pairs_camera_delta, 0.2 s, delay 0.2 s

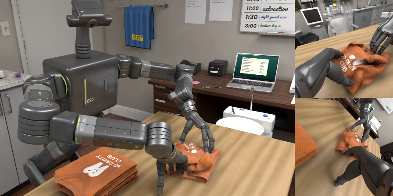R 63 256 833, 1 95 32, 44 -29 85, 96, tips 15 -12 123, 21 97 126, 4 106 125, -12 107 122, -28 103 103. L 174 184 1006, -22 97 -13, -78 -10 62, 95, tips 16 7 124, 21 -103 125, 4 -103 125, -13 -104 122, -28 -103 103. Base. Camera 543, -2 -94 -34

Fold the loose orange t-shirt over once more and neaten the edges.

R: position x=-3 y=-7 z=-6 rotation rx=-2.0 ry=-0.4 rz=+1.1 thumb thumb_x=+0 thumb_y=+0 thumb_z=+0 index index_x=+0 index_y=-5 index_z=+1 ring ring_x=+0 ring_y=+0 ring_z=+0 little little_x=-1 little_y=+2 little_z=+0 | L: position x=+0 y=+3 z=+1 grip=-2 thumb thumb_x=-3 thumb_y=-2 thumb_z=+0 index index_x=-1 index_y=+0 index_z=+0 middle middle_x=+0 middle_y=+0 middle_z=+0 ring ring_x=-1 ring_y=+1 ring_z=+0 little little_x=+0 little_y=+0 little_z=+0 | base forward=+0 left=+0 turn_left=+0.0
